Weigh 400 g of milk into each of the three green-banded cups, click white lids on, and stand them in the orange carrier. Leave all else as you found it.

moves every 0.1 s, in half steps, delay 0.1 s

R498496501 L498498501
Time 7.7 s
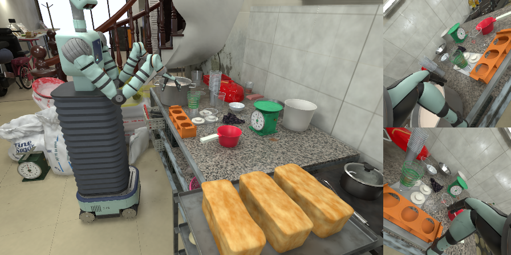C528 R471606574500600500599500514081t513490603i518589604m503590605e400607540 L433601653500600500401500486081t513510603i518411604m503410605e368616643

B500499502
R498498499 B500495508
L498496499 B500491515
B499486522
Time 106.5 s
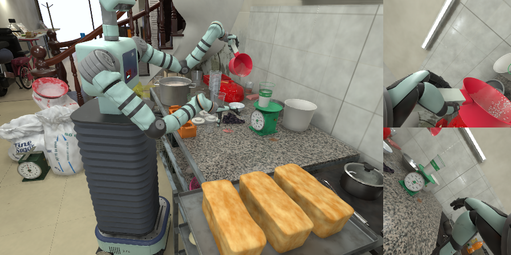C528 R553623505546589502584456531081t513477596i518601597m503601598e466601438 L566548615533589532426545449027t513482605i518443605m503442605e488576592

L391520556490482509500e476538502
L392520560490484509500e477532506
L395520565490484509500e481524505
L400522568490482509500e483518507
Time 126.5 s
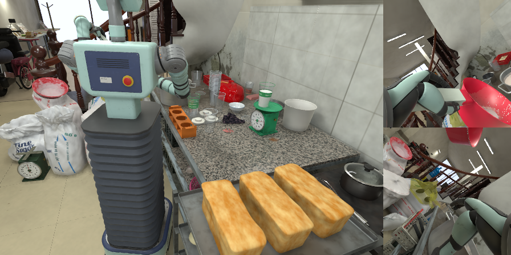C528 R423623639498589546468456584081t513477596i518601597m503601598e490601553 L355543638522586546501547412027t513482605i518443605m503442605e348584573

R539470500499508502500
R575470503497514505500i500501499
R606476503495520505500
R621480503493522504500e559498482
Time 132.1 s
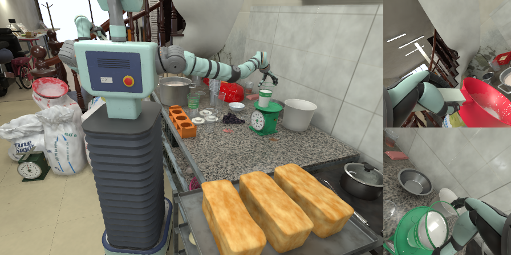C528 R623599586500600500592500539081t512477595i518602596m503603597e552566522 L355542638522586546501547412027t513482605i518443605m504442605e348584573

Rt500504503i500496503m500494504
Rt500511507i500490507m500488507
R498496499t500511507i500489507m500488507
Ri500488507m500488505
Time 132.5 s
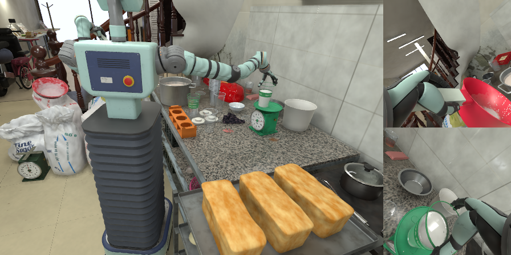C528 R623599586500600500592500539081t512480598i518599599m503598600e552566522 L355542638522586546501547412027t513482605i518443605m504442605e348584573

Ri500499500m500488502
Rt501504502m500489501
Rt501508503i500494502m500499500
Rt500516505i500489504m501498501
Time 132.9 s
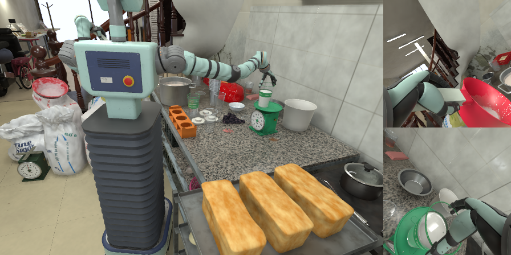C528 R623599586500600500592500539081t512484601i518595601m503587605e552565522 L355542638522586546501547412027t513482605i518443605m504442605e348584573

Rt500523505i500485505m501495501
Rt500524505i499485505m501492501
Rt500522504m500491501
Rt500518503i499485504m500491501
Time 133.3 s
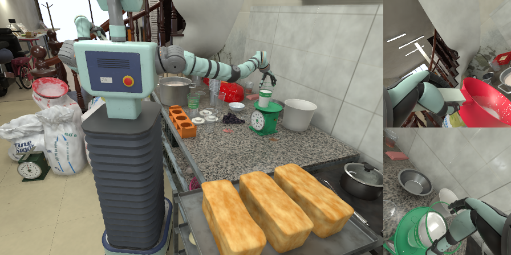C528 R623599586500600500592500539081t513490603i518592603m503588605e552565523 L355542638522586546501547412027t513482605i518443605m504442605e348584573

Ri499484504
hold
hold
hold
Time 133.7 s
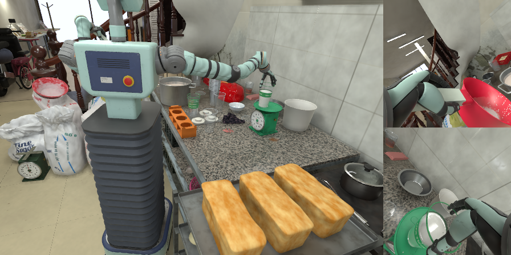C528 R623599587501600500592499539081t512492604i518590603m503586606e552566522 L355542638522586546501547412027t513482605i518443605m504442605e348584573

hold
hold
hold
hold
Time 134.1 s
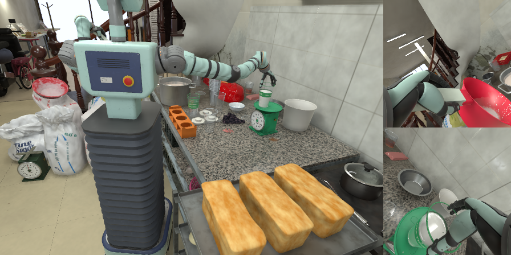C528 R623599587501600500592499539081t512492604i518590604m503586606e552566522 L355542638522586546501547412027t513482605i518443605m504442605e348584573

hold
R497482497
R497464495
R494448487501502502500t499516503i500488503m501493500
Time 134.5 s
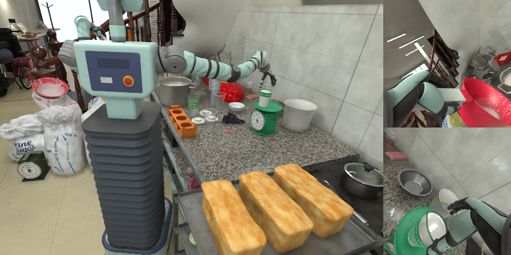C528 R623598586501600500592499539081t512492604i518589604m503586606e553565522 L355542638522586546501547412027t513482605i518443605m504442605e348584573

R489436476500506500500
R482440457500512500500
R477454438500518500500
R475474422500522500500e510506429
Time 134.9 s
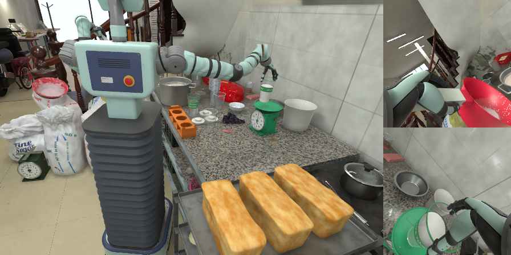C528 R622587582500600500594500534081t512492604i518589604m504585606e555563517 L356542638522586546501547412027t513482605i518443605m504442605e348584573

R473494416501524502500e504514422
R473516420499524502500e498524432
R473534431498522501500e492532440
R472550441498520501500
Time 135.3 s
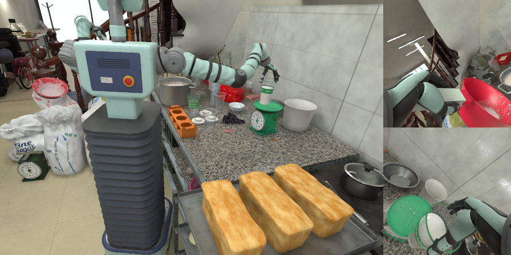C528 R617587565500600501598500518081t511492604i519589604m504585606e556567500 L355542638522586546501547412027t513482605i518443605m504442605e348584573

R473564451499516502500
R476576455499514502500
R476580457500514500500
R475580459500514500500t501516503i498489503m500493501
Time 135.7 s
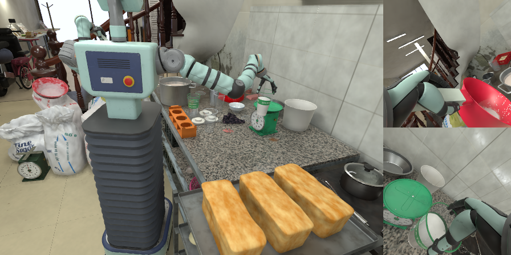C528 R612602554500600500600500505081t511492604i519589604m504585606e552576489 L355542638522586546501547412027t513482605i518443605m504442605e348584573

R475580459499512502500
R475580461499512502500
R476578463500512500500
R478572464500512500500
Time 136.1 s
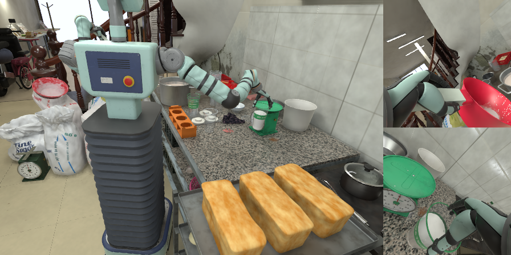C528 R607621545499600500600501495081t512492604i518589604m503585606e546586482 L356542638522586546501547412027t513482605i518443605m504442605e348584573

R479562468500510500500
R486548477500506500500
R491530488500504500500e493506496
R494512493
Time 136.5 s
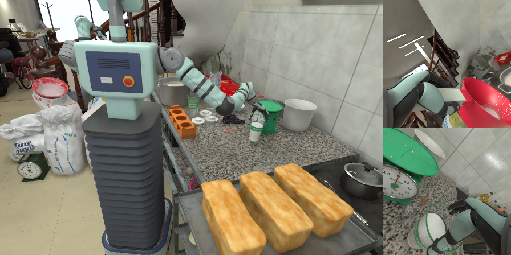C528 R603636539499600500599501488081t512492604i518589604m503585606e540592478 L355542638522586546501547412027t513482605i518443605m504442605e348584573

hold
hold
hold
hold
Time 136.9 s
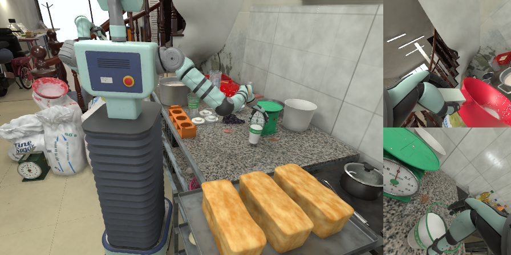C528 R603639538499600500599501487081t512492604i518589604m503585606e540592477 L356542638522586546501547412027t513482605i518443605m504442605e348584573

R500504500
R500514500499500498500
R500518500
R498514499
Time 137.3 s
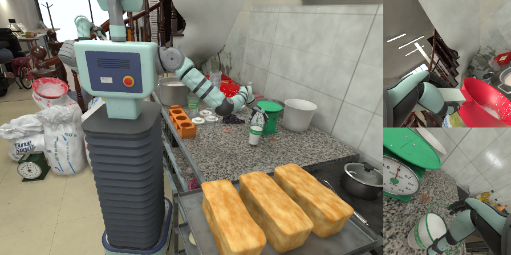C528 R603641538500600500599500487081t512492604i518589604m503585606e539592478 L355542638522586546501547412027t513482605i518443605m504442605e348584573

R498504499
R498496499502500499500
hold
hold
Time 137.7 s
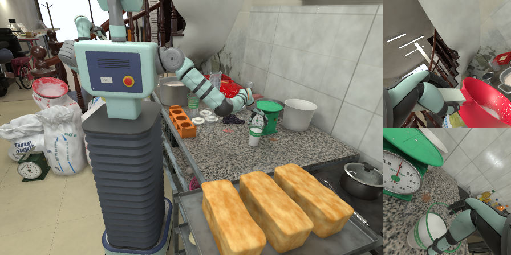C528 R603644539500600500599500487081t512492604i518589604m503585606e539593478 L355542638522586546501547412027t513482605i518443605m504442605e348584573

hold
hold
R498498499t500507502i500495502m500497500
Rt500499500i500499500m500500501
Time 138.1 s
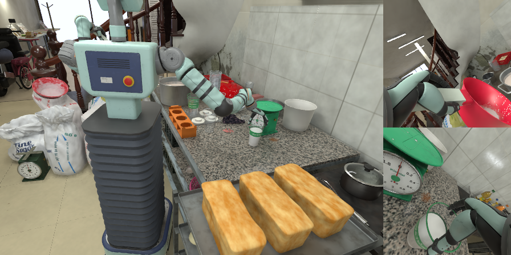C528 R603644539500600500599500487081t512492604i518589604m503585606e539593478 L355542638522586546501547412027t513482605i518443605m504442605e348584573

Ri500500499m500501500
Rt500501500i500500499m500502500
Rt500501500i500501498m500503499
Rt500501500i500503498m500503499
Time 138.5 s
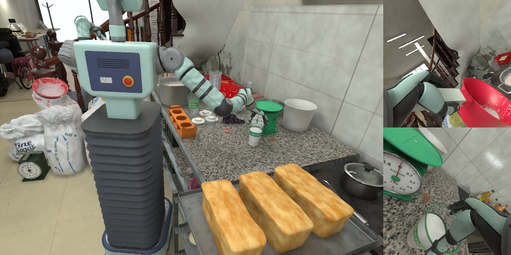C528 R603644539501600500599500487081t512488603i518591604m503586607e539593478 L355542638522586546501547412027t513482605i518443605m504442605e348584573

Rt500492496i500510493m500509496
Rt500488492i500517487m500513493
Rt500487491m500512493
Rt504494495i500506495
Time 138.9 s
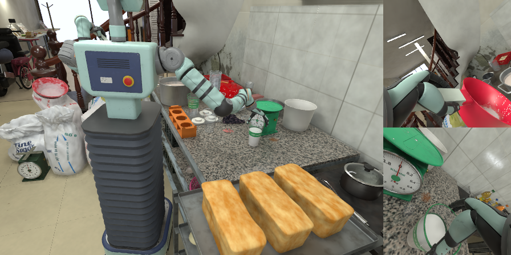C528 R603644539500600500599500487081t512481599i518598599m503594603e539593478 L355542638522586546501547412027t513482605i518443605m504442605e348584573

Rt501500500i500498502
Ri500495505
hold
Rt499501500
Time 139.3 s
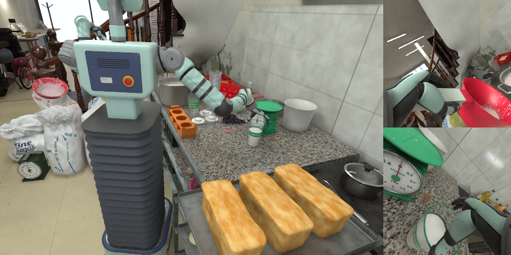C528 R603644539500600500599500487081t513476597i518603595m503601598e539593478 L355542638522586546501547412027t513482605i518443605m504442605e348584573

Rt500501500
hold
hold
hold
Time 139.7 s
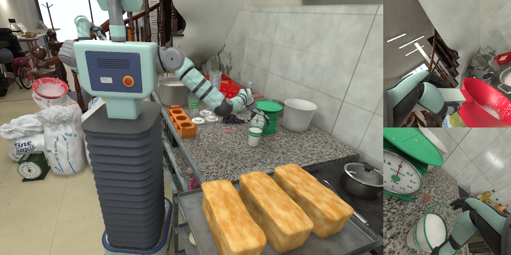C528 R603644539500600500599500487081t513477597i518601597m503601598e539593478 L355542638522586546501547412027t513482605i518443605m504442605e348584573

hold
hold
hold
hold
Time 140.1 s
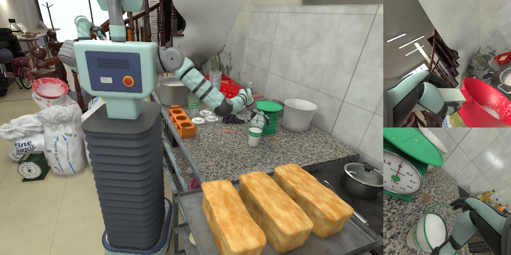C528 R603644539500600500599500487081t513478597i518601597m503601598e539593478 L355542638522586546501547412027t513482605i518443605m504442605e348584573

hold
Lt504481495m499505498
hold
hold
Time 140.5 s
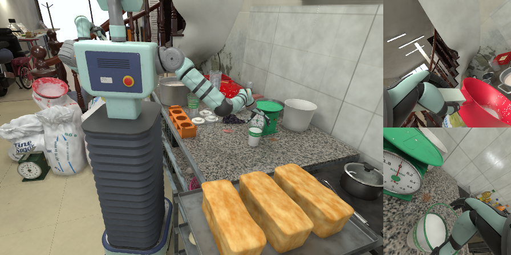C528 R603644539500600500599500487081t513478597i518601597m503601598e539593478 L355542638522586546501547412027t514482605i518443605m504442605e348584573

R498486499
R497470497
R499460496 Lt501481495
R499458498
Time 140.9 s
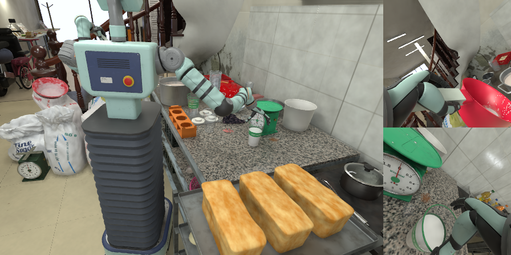C528 R603641539500600500599500487081t513478597i518601597m503601598e539593478 L355542638522586546501547412027t515482605i518443605m503443605e348584573

R498468499
R498484499
hold
hold
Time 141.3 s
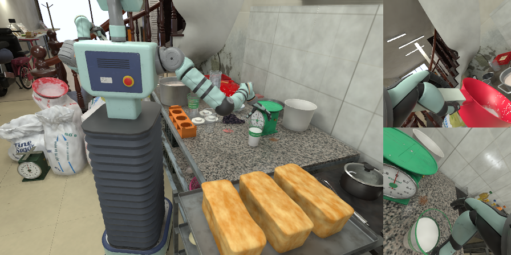C528 R603635539500600500599500487081t513478597i518601597m503602598e540591477 L355542638522586546501547412026t514482605i518443605m503443605e348584573

hold
hold
hold
Lt500481496
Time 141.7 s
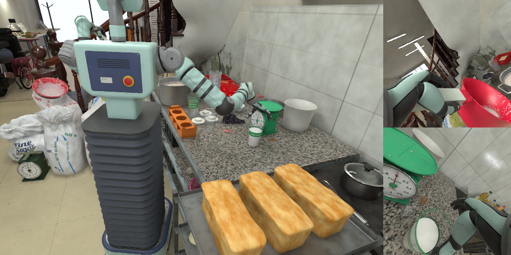C528 R603635539500600500599500487081t513478597i518601597m503602598e540591477 L355542638522586546501547412026t514482605i518443605m503443605e348584573

hold
R499496496
hold
hold
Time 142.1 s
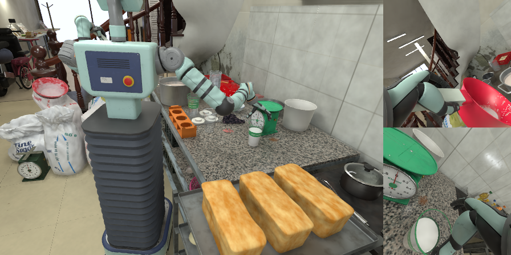C528 R603635538500600500599500487081t513478597i518601597m503602598e540591477 L355542638522586546501547412027t512482605i518443605m503442605e348584573

hold
hold
hold
hold
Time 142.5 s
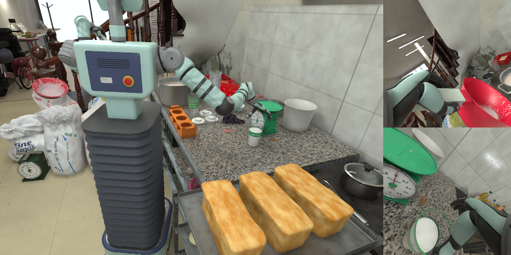C528 R603635538500600500599500487081t513478597i518601597m503602598e540591477 L355542638522586546501547412027t512482605i518443605m503442605e348584573

Lt503481495
hold
R495496503t500502501i500495503m501496502
R484494525500494500500t500509505i500490506m501491506
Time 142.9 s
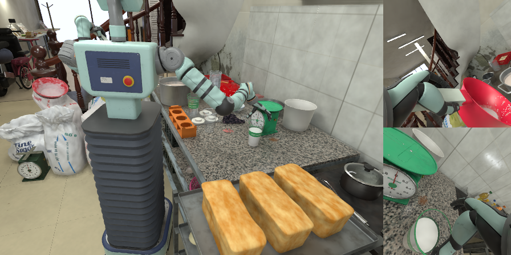C528 R603635538500600500599500487081t513478597i518601597m503602598e540591477 L355542638522586546501547412027t513482605i518443605m503442605e348584573

R470492549500486500500t500512506i500487507m500488506
R453492579500480500500t500510506i500488506m500488505e506506538
R441490598500476500500t500506503i500488503m500488502
R439488605500474500500t500503502i500490502m500489501
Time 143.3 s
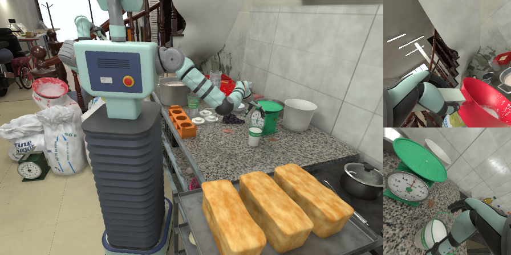C528 R597635549500600500600500496081t513487602i518590604m503590604e541593482 L355542638522586546501547412027t513482605i518443605m503442605e348584573

R435490606500472500500t500507501i500494500m500494500
R432496601500472500500t500505501i500501500m500499500
R428500594502472501500t500507502i500496500m500498500
R423506585502474501500t500501501i500499500e489512553
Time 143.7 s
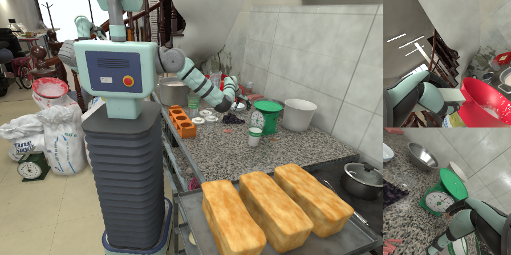C528 R583634573501600499599500517075t513493604i518580605m504581605e540596497 L355543638522586546501547412027t513482605i518443605m503442605e348584573

R418514580501474502500t500503500m500498500e487512551
R412520573501472502500
R407526564502474499500
R401534555502474499500i500499500m500499500
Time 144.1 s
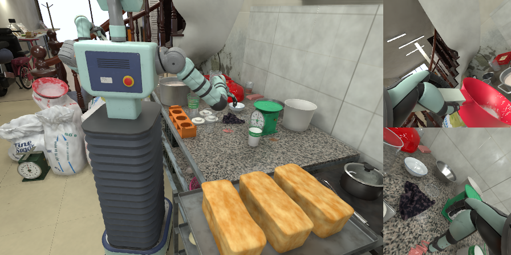C528 R565637591500600499593500537069t513498605i518579605m504579605e536599508 L355542638522586546501547412027t513482605i518443605m503442605e348584573

R397538550502474501500t500508501i500493500m500497500
R394542545501474502500t500501500i500501500m500501500e469518531
R393546543501474502500i500502500m500501500e468516533
R397546540502476501500e464518535
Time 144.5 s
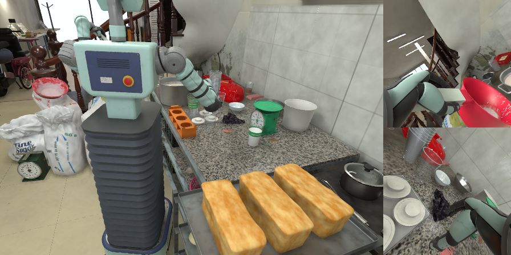C528 R545645602501600499585500552063t513501605i517576606m504578605e529604516 L355542638522586546501547412027t513482605i518443605m503442605e348584573

R403542538502478499500e464516535
R423532529500482500500
R447520518501486502500
R475508509
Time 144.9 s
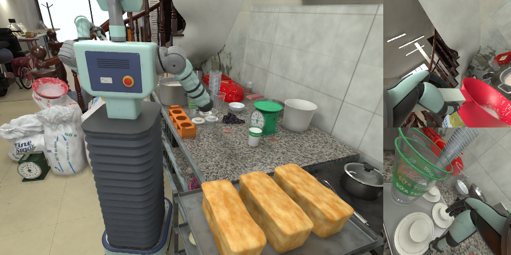C528 R521656612501600499574500567068t513499605i518579606m504579605e521608523 L355543638522586546501547412027t513482605i518443605m503442605e348584573

R494500500
hold
Lt501481495m501505499
hold
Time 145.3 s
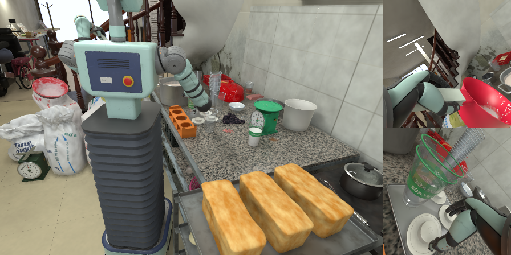C528 R518658613500600500572500570068t513499605i518579606m504579605e520608524 L355542638522586546501547412027t513482605i518443605m503442605e348584573

hold
hold
hold
R501498498
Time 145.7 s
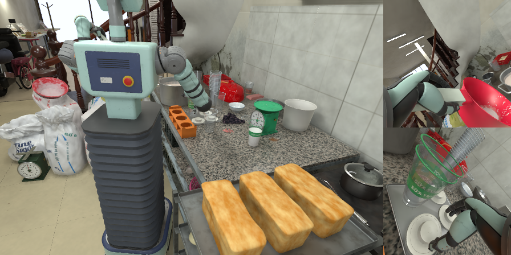C528 R518658613500600500572500570068t513499605i518579606m504579605e520608524 L355543638522586546501547412027t512482605i518443605m504442605e348584573

hold
hold
hold
hold
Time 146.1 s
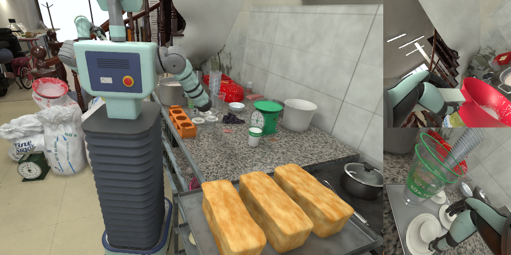C528 R518658613500600500572500570068t513499605i518579606m504579605e520608524 L355542638522586546501547412027t512482605i518443605m504442605e348584573

hold
R499520496
R498542494
R498546494
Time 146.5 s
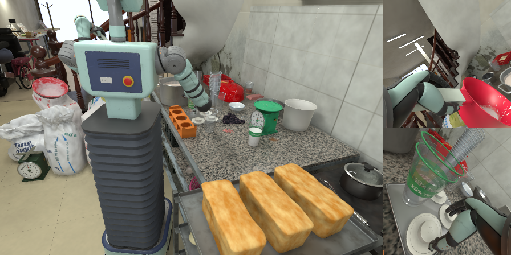C528 R518660613500600500572500570068t513499605i518579606m504579605e520608524 L355542638522586546501547412027t512482605i518443605m504442605e348584573

R497544497
R497542497
R499536496
R501518498
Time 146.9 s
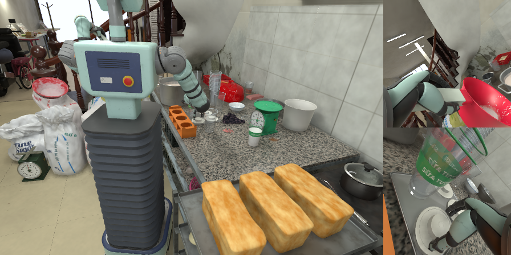C528 R518671612500600499572500570068t513499605i518579606m504579605e517609525 L355542638522586546501547412027t512482605i518443605m504442605e348584573

Lt503481495
R499498498
hold
Rt500502500i500499500m500498500
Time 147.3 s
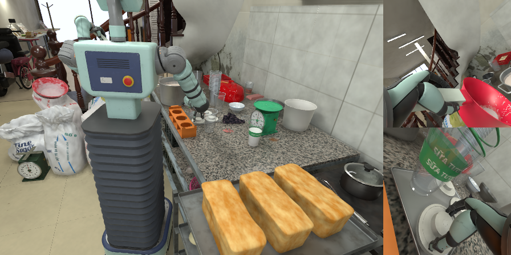C528 R518673612500600500572500570068t513499605i518579606m504579605e516609525 L355542638522586546501547412027t513482605i518443605m504442605e348584573

Rt500507500i500493500m500492500
Rt500511500i500489500m500488500
Rt500511500i500489500m500488500
Rt500511500i500489500m500488500
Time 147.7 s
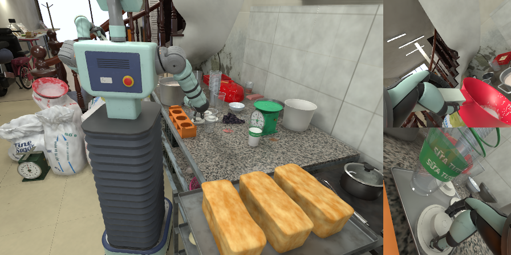C528 R518673612500600500572500570056t513505605i517574606m504574605e516609525 L355543638522586546501547412027t513482605i518443605m504442605e348584573

Rt500498500i500490500m500495500
Rt500499500i500501500m500499500
Rt500513499i500494499m500497499
Rt502529494i500486497m500492498
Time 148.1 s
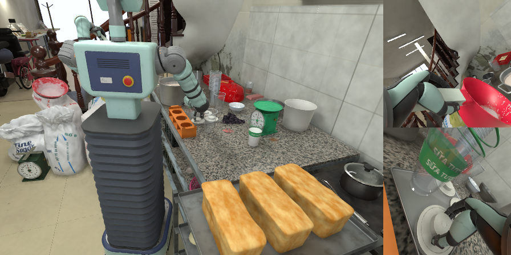C528 R518673612500600500572500570047t513507605i518567606m503566605e516609525 L355542638522586546501547412027t513482605i518443605m504442605e348584573

Rt503539488i500477494m500488496
Rt503537489m500487497
Rt503538487i499474493m500484496
hold
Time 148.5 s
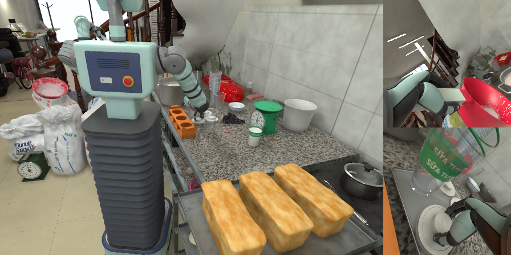C528 R518673612500600500572500570041t513513604i518566605m503566605e516609525 L355542638522586546501547412027t513482605i518443605m504442605e348584573

Rt504536488
Rt504533489i499478494m501487496
R499494498t503528492i499482496m501489497
R499474498t502522495i500487497m501492498
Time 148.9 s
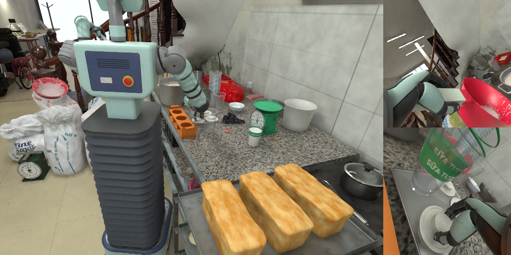C528 R518674612500600500572500570036t513514604i518563605m503563605e516609525 L355543638522586546501547412027t513482605i518443605m504442605e348584573

R499448498t502518496i500489498m500494498e515492494
R499420498t501515498i500491499m500494499e521490492
R501398498t501514498i500492499m500495499e519490493
R507390494
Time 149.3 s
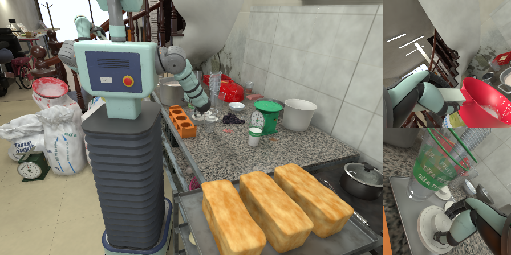C528 R518663612500600500572500570037t513514604i518563605m504563605e519608523 L355542638522586546501547412027t513482605i518443605m504442605e348584573

R514392492500504500500t501517496i500490498m500494498
R531406484500508500500t501521495i499488497m500493498
R547422475500512500500t502524494i499486497m500491498
R569440465500518500500t502527492i499484496m500490497e524490483
